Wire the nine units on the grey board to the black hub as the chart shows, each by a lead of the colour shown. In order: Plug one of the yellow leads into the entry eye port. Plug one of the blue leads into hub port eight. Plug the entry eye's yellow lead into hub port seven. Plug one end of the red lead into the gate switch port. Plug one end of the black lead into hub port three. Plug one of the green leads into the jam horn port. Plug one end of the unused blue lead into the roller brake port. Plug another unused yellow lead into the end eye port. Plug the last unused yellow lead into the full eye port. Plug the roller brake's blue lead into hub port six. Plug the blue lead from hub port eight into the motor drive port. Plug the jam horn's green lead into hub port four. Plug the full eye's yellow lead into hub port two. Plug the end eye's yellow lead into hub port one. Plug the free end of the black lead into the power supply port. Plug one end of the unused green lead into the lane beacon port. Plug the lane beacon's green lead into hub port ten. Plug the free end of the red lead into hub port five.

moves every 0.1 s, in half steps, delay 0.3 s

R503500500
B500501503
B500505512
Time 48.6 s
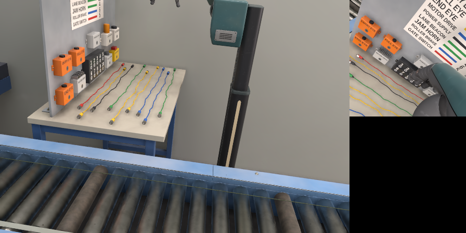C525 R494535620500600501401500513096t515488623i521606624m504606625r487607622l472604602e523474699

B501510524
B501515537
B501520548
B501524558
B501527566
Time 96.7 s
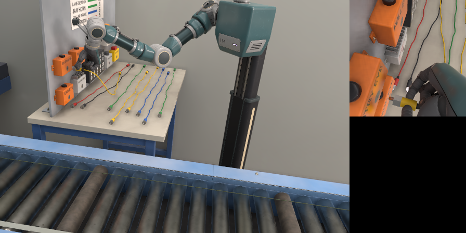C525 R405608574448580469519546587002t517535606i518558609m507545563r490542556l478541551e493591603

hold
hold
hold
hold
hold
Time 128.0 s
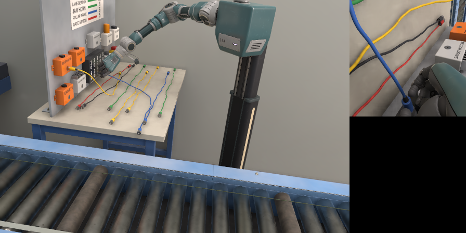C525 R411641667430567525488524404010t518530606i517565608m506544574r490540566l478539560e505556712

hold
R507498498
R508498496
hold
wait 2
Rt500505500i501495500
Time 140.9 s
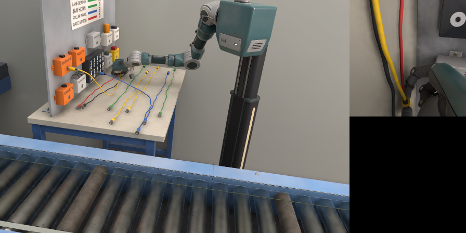C525 R428655719494565575400499493002t517534606i525557609m507545563r490542557l478541552e538615687

Rt501497501i495505499m500497509r500499508l501498507
Rt501497500i499505499m500499508r500499507l500499504
Rt500496500i499505500m500500502
Ri499504500m500501503l500500502
Rt500499500r500499501l501499503
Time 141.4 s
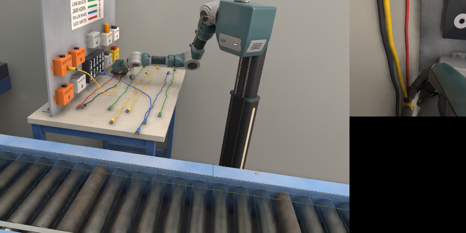C525 R428656719494566575400500492005t517532607i518561607m507543572r490541564l479539557e538615687

Rt500501500
Rt500501500
R502496497
R502498497
R502500497i500499500
R502500497
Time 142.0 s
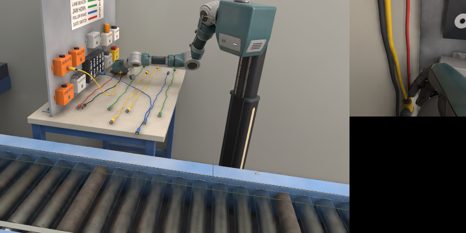C525 R428656719494565575400500492009t517530606i517565607m507544574r490540566l479539560e538615687

Ri500498500
hold
Ri500498500
Rt500501500i500497500
R503498500t500504500i500495500
R503496500t500499500
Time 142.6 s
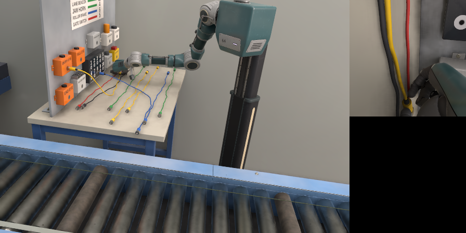C525 R428656718494565575400500492009t517531606i518564608m507544575r490540566l479539560e538615687

Ri501495500
Rt500498500i501495500
R501496498t501504498i501497498m500500499
Rt501510497i501493496m500500497r500500498l500501498
Rt501511496i501493495r500500497l501500497
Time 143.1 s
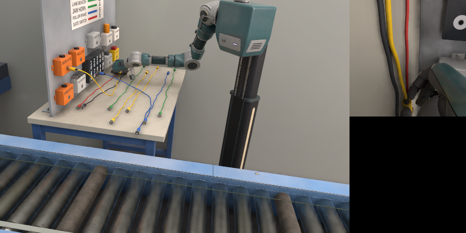C525 R428656718494565575400500492006t517530607i518559608m507544575r490540566l479539560e538615687

Rt501509496i501493496m500500497l501500497
Rt501509496i502492496m500500497r500500497l501500497
Rm500500497r500500497
Rm500500497l500500498
Rt501509495i501491495m500500497r500500497l500500498
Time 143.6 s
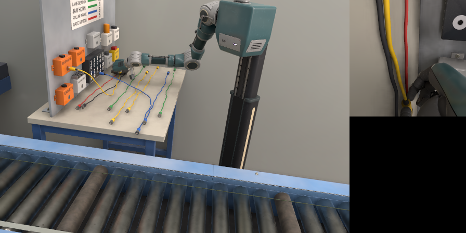C525 R428656718494565575400500492003t518533607i518558608m507544571r491540563l479539557e538615687

hold
Rt500506497i500494497m499500500r499500500
Rt500500499i499502499m500500504r499500504l500500502
Rt500495501i499507499m500500506r500500504l500501504
Rt500494500i499508500m500500506l500500504
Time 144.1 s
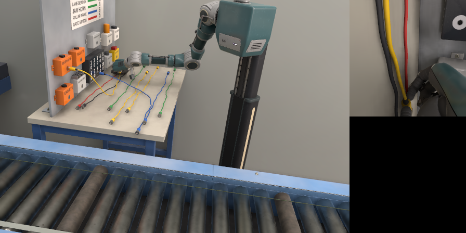C525 R428655718494565575400500492003t518533607i519558608m507544567r491540559l479539553e538615687

Rt500494500i499507500m500499503r500500502l500500504
Rt500498499i500503500m500500502r500500502
hold
Rr500500502
Rr500501501
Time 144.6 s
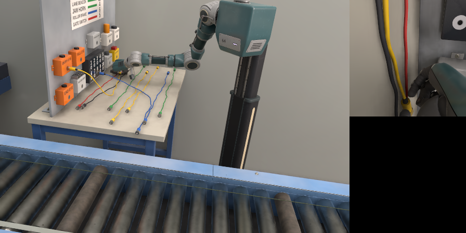C525 R428655718494565575400500492013t517527606i517567608m506543573r490539564l479539559e538615687

Rr500501501
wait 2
R503494500
R503490500
R503484500
R501480498
R501484498
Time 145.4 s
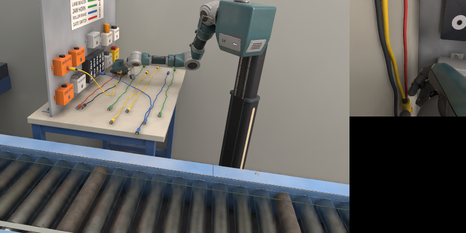C525 R428655718494565575400500492013t518527606i518567607m507544574r490540566l479539559e538615687

hold
R503498500
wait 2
R503508500
R502520501
R502524501
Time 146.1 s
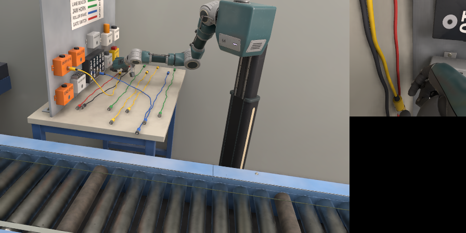C525 R428652718494565575400500492013t518527606i518567607m507544574r490540566l479539559e538615688

R500516500
R501508498
hold
Ri500500501
hold
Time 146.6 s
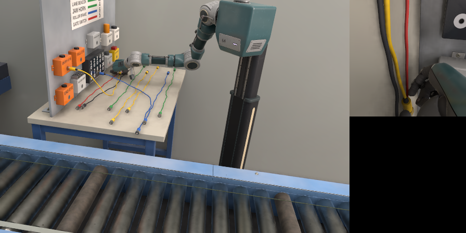C525 R428656719494565576400500492013t518527606i518566607m507544574r490540566l479539559e538615687

Rt500502501i500499501
R504502498t500505501i500496501
R504500498i501495500
Ri501495500
Rt500502500i501494500
Ri501495500
Rt500502500i501494500
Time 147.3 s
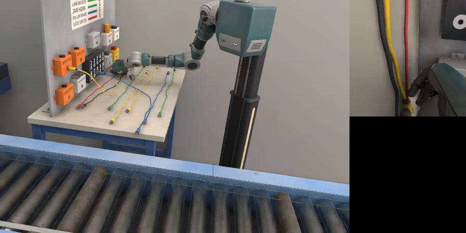C525 R428656718494565575400500492008t518531607i518564608m507544574r490540566l479539559e538615687

Rt500502499i501494499
Rt500498499i500498499
Rt501503498i501495497m500500499r500500499l500500499
Rt501509496i502491495m500500497r500500497l500500497
Rt501513494i502488493l501500497
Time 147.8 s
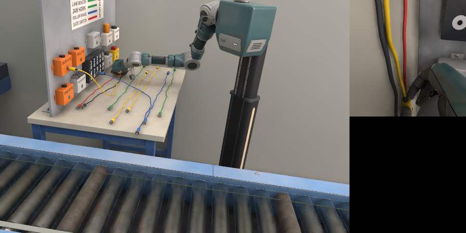C525 R428655718494565575400499492004t517533607i518559609m507544574r490540566l479539559e538615687

Ri502488494m500500497r500500497
Rm500500497r500500497l501501498
R503500500t503518489i504482489m500500497l500500498
R502494501t504528480i506474480m500500497r500500497l500500498
R503486500t505530477i507472477m500500497r500500497l500500498
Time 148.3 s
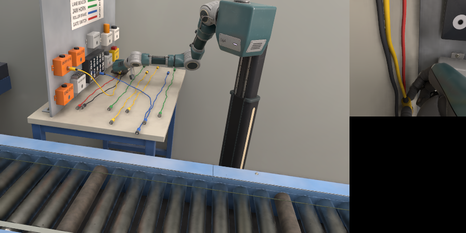C525 R428656718494565575400500492003t517534606i518559608m507544571r491540562l479539556e538615687

R508480499t505531476i507472476m500500497l500501498
R518478496i507471475m500500497r499501498l500501498
R534482495m500500497l500501498
R546488495m500501498r500501498e539498512
R555496494e547500508
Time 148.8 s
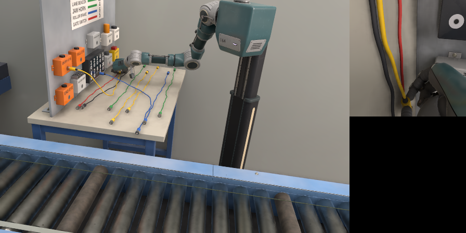C525 R429653718494566575400500492002t517535607i518559608m507544566r491540558l479540553e540615688

R552504494500502500500e546502502
R542512494m500501499r499502499l500501499e534504498
R526516495
R512516497
R505512496
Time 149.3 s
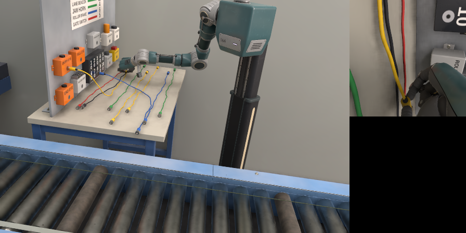C525 R441652717495566575400500493002t517535607i518559609m507545563r490541556l478541551e551615689

hold
R501500498
hold
hold
Rt503519488i504481488
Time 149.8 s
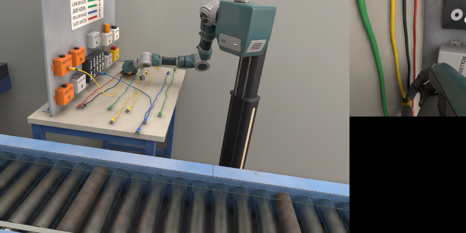C525 R443655717495566575400500493002t517535607i518559609m507545562r490543556l478542551e552616688

Rt500502499i500498499
Rt500499500i500501500
Rt500498500i500502500
Rt500498500i500503500
Rt500497500i500503500
Rt501496499i500503499m500499504r500499502l500499501
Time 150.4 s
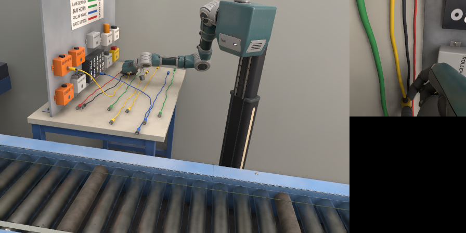C525 R443655717495566575400500493004t517534607i518560609m507545562r490543556l478542551e552616688

Rt501498499m500499506r500498506l501498505
Rr500499505l500498504
Rm500500506r500499503l501498504
Rm500500505r500500502l501499504
R501500498m500499505r500500502l501499504
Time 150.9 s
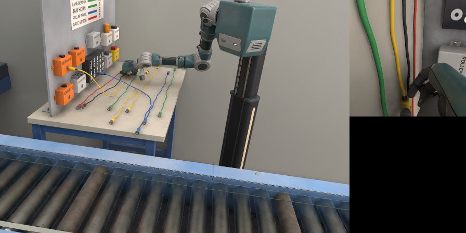C525 R443655717495566575400500493009t517530606i518564608m507544568r490541560l478540554e552616688

R502504501r500500502l500500503
R502508501r500500502
R502508501r500500502
R501506498r500500502
hold
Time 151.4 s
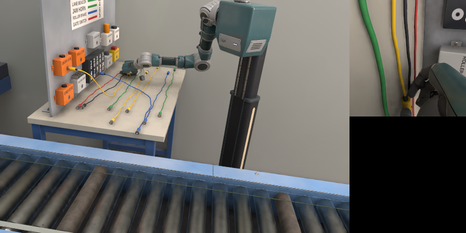C525 R443656717495565575400500493008t517530606i518564608m507543574r490541564l478539559e552616688

Rr500499501
Ri500499500
R501500498t500505500i500495500
R503496500
R503496500i501495500
R503496500t500499500i500498499
Rt500504498i501494497m500500499r500500498l501500499
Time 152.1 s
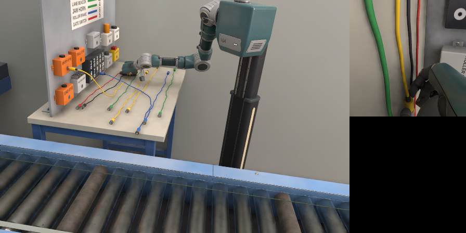C525 R443657717495566575400500493005t517533606i518562608m507543574r490540566l478539559e552616688

Rt501509495i502490494m500500497r500500497l501500497
Rt501511494i502489494
Rt501511494i502488494m500500497r500500497l501500497
Rm500500497r500500497
Rm500500497l501501498
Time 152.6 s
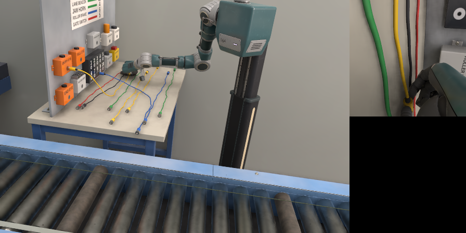C525 R443656717495566575400500493003t517534606i518559608m507543572r490540564l479539557e552616688

Rm500500497r500500497l500500498
hold
Rm500500497r500501497l500500498
R501492496t503519489i504483489l500501499
R500476493t504528480i506475480m500501498
R499454484502494497500t505530477i507473477m500501498r500501499l500501499
R501432473504482491500t504531476i507472477l500501499
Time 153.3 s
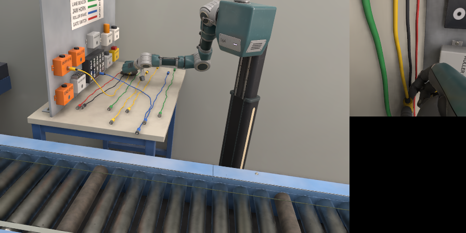C525 R443656717495566575400500493003t517533606i518559608m507543566r490540558l479539553e552616688

R500420460507472488500i507472476r500501499
R500420450507468485500m500501499r500501499l500501499
R500430440508468483500i507471476
R502440431507466485500e480456545
R503450427505466486500
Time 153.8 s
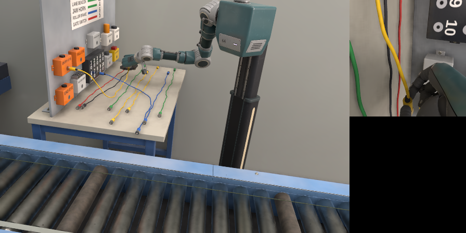C525 R443641711488563577402507479003t519535607i518560608m507544563r490542557l478541552e552609697

R503458424503466487500
R501466423503464487500
R498474423503464490500
R495482424502464491500
R491490426500464493500
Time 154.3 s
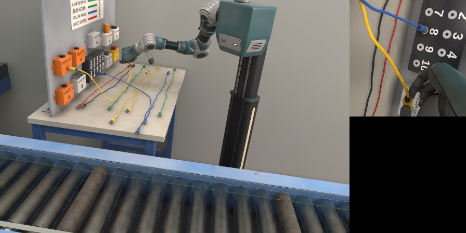C525 R442627692473562574415520452003t519535607i518560608m507545563r490542556l478542551e547600706

R489496429502464494500
R488500430501462496500
R485504433500462497500
R482510438500462497500
R475514443501462498500
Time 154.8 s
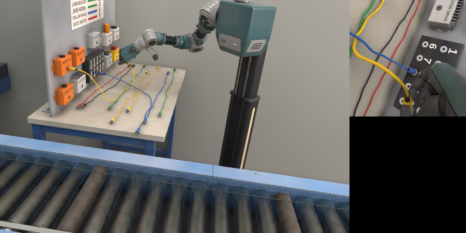C525 R440624673454562564437527428003t519535607i518560608m507545563r490542556l478542551e539594710

R469516449501462498500
R463516456500462500500
R457516464500462500500
R449516474502464501500
R444516485502464501500
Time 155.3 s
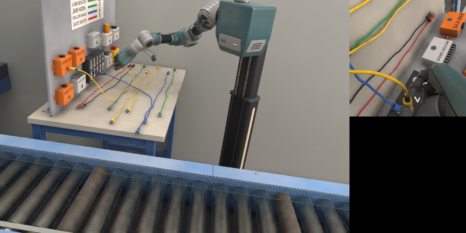C525 R432628657437563546465530411003t519535607i518560608m507545563r490542556l478542551e529587712

R448514493502470501500
R460508500
R474504501
R487502500
R494500501
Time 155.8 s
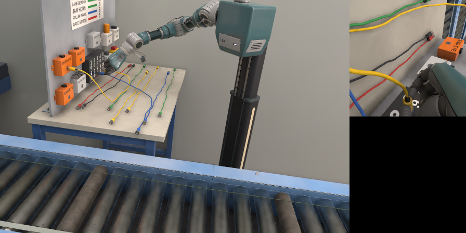C525 R418632652425561526492531405003t519535607i518560608m507545563r490542556l478542551e514573713

hold
hold
R504498498
hold
R502506501
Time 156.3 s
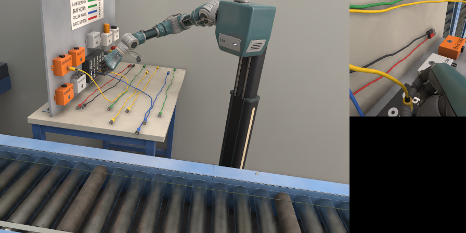C525 R415632652425561526492531405003t519535607i518560608m507545563r490542556l478542551e512572712

R497520508500498500500
R493532512
R490534513500498503500
R494530511499498502500
hold
R502502501
hold
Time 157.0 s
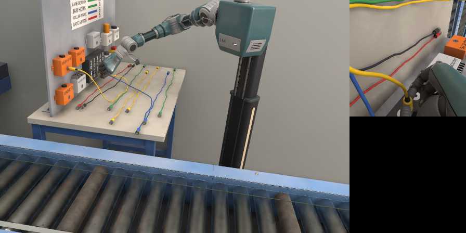C525 R412639655425561525493531405003t519535607i518560608m507545563r490542556l478542551e511574711

R504498498
hold
hold
R507496498
hold
R504498498
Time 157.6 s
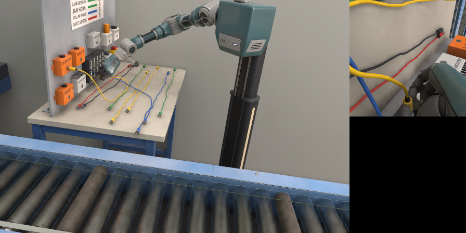C525 R412640655425561525494530405003t519535607i518560608m507545563r490542556l478542551e511573711

hold
hold
R500498500502500501500
R499498502
R496498502
R494498501
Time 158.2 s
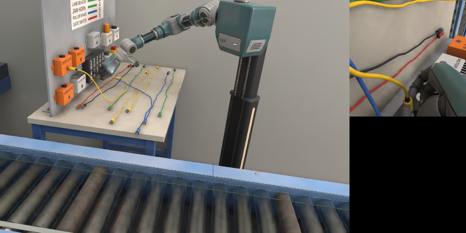C525 R412640655425561525494530405003t519535607i518560608m507545563r490542556l478542551e511573710

R493496500
R494496501
R494496501
hold
hold
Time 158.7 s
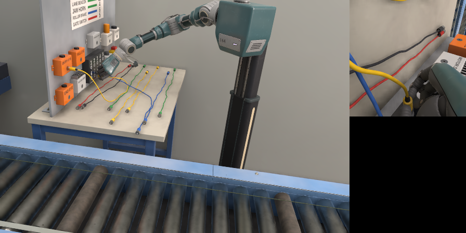C525 R410640656425561525494531405003t519535607i518560608m507545563r490542556l478542551e510573710

hold
R496498502
R494498501
R490498500
R490498500
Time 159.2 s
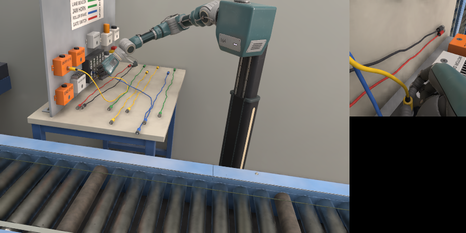C525 R410640656425561525494531405003t519535607i518560608m507545563r490542556l478542551e509573710

R490496503
R489496504t502529476r499501499
R488498503
R487498500
hold
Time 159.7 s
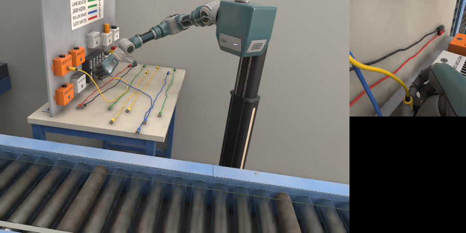C525 R410640656425561525494531405003t519536607i518561608m507545563r490542556l478542551e509573709

R489496502
hold
hold
R490496503
hold
R489498502
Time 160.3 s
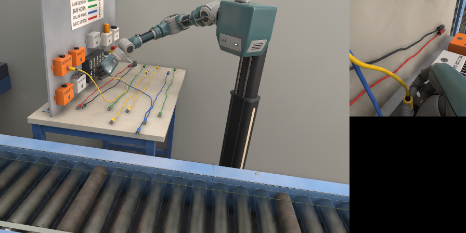C525 R409640656425561525494531405002t520536606i518561608m507545563r490543556l478542551e508573709

R487498500
R485496503
R485496506t501528476
R486496505
R493496500
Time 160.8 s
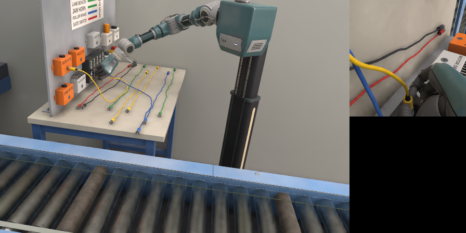C525 R409640656425561525494531405003t520536606i518561607m507545563r490543556l478542551e508573709

hold
hold
hold
R497496498t499516490i503482490
R501498496t500501500i500499500
R504498495t500499500i500501500
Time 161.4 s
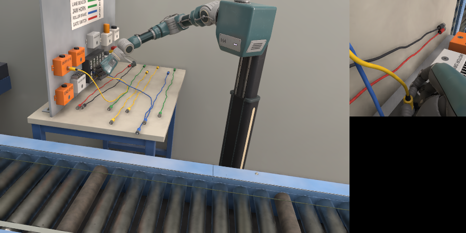C525 R408640656425561525494531405002t519536606i518561607m507545563r490543556l478542551e508573709

Rt500498500i499502500
Rt500498499i499503500
R508494496t500498499i500503500
R512486494t500498500i500502500
R516476492t500498500i501500500
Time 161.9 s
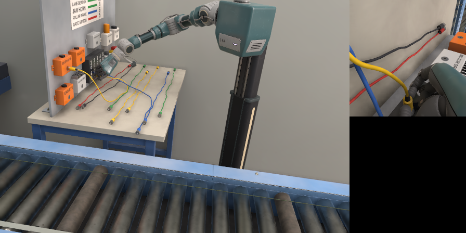C525 R408640656424560525493531405005t519534606i518562608m507545563r490543556l478542551e508573709

R520462487t500498500i500499500m500499503r500498502l500499502
R520456487t499498500m500498507r500499504l500499503
R513468490i499500500m500498507r501497505l501498506
Rm499499507r500499506l501499504
Rt499500500m499500505r500500504l500500503
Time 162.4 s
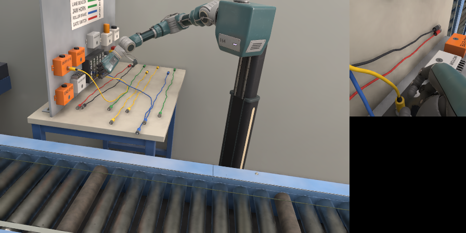C525 R411635654424560525494531405009t519530606i518564608m507545564r490542557l478541552e510570711

R503498500r500501503l500500502
Rr500500502
R508496499t500498500i500502500r500500502
R522486497499502502500r500500502l501500501
R541474496499506504500
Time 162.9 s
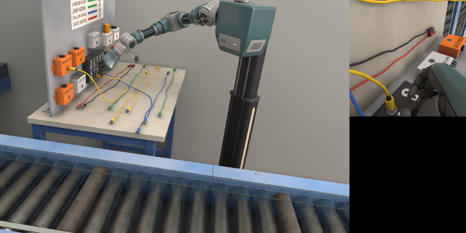C525 R412632653424561525494531405009t518530606i518564608m506543573r490541564l478540558e510569711

R565460507498518509500
R581450526496528515500l500499501
R581450549495534516500
R569460568495536516500
R549472585495536516500
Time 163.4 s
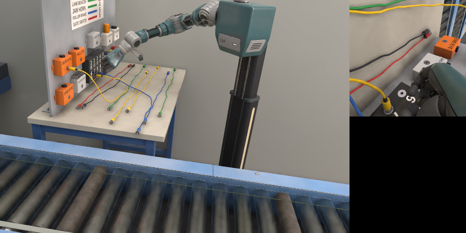C525 R421626654424558530485529406012t518528606i518566608m506543574r490541566l479540559e525579715

R532484597493536515500
R520490603492536514500
R513494605492536514500
R510500606492536511500
R507502606492536511500
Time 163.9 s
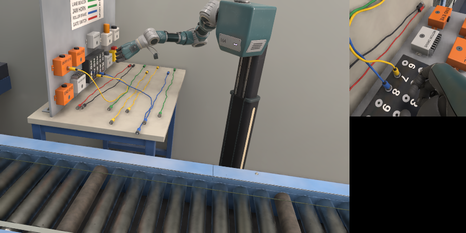C525 R435618675429550550453519414012t518528606i518566608m506543574r490541566l478539560e552591713

R507502606491536508500
R507504606490536507500
R510508606488536506500
R514512604489536504500
R515518602490538503500
